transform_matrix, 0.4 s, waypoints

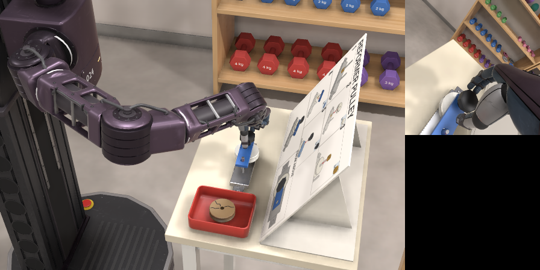R 495 -64 84, 0 -1 -100, 2 100 -1, 44, tips 13 11 105, 20 67 106, 6 67 106, -8 34 55, -18 33 50. Base. Camera 643 -1116 1063, -17 72 -68, 98 21 -3
matrix: -1.000 0.022 0.004 0.495 0.021 1.000 -0.010 -0.064 -0.004 -0.010 -1.000 0.084; gripper: 0.044; thumb: 0.013 0.011 0.105; index: 0.020 0.067 0.106; middle: 0.006 0.067 0.106; ring: -0.008 0.034 0.055; little: -0.018 0.033 0.050
base: 0.000 0.000 0.000

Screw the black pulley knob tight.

matrix: -0.784 -0.621 0.004 0.495 -0.621 0.784 0.001 -0.063 -0.003 -0.002 -1.000 0.084; index: 0.021 0.068 0.106
